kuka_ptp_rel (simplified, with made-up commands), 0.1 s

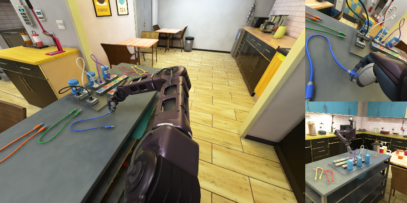R joints 36 99 -61 88 93 -28 30, 406 -558 39, 12 19 -97, 84 -54 0, 2, tips 14 29 104, 15 50 104, 6 38 53, -9 36 47, -19 35 42. Torso joints 632. Base. Head -78 37. Camera 68 -89 507, 16 -78 -60, -98 -20 0

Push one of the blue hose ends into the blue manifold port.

PTP_REL {A1 1.48, A2 -1.07, A3 -0.85, A4 -2.77, A5 6.18, A6 -1.47, A7 -10.16}
GRIP(0.1)
